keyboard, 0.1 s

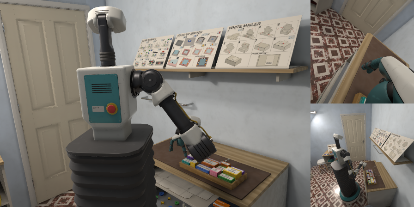R 104 561 1215, 0 100 -1, -66 0 75, 96, tips 15 -12 123, 24 106 124, 6 106 125, -10 40 66, -22 39 60. Base. Camera 699, -1 21 98, 100 6 0

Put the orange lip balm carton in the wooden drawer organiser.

> a12 w1
